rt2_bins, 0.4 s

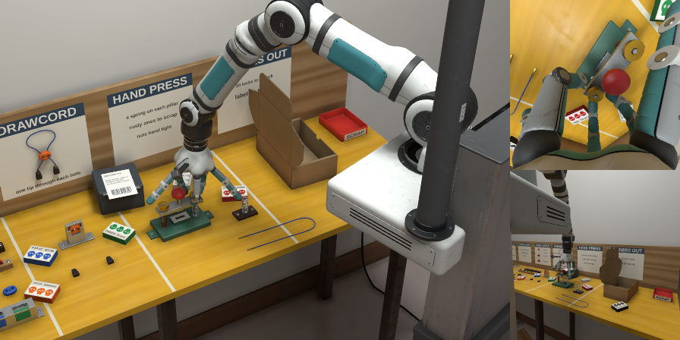R 647 157 94, 3 10 -99, 84 -54 -3, 41, tips 0 -25 146, 113 -36 129, 15 24 147, -22 24 148, -113 -36 129. Base. Camera -625 1204 1370, 57 -57 -59, -71 -71 0

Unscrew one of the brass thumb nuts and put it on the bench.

0 143 108 128 128 128 128 199 128 128 128 128 128 128 130 127 128 130 127 127 128 128 128 128 128 128
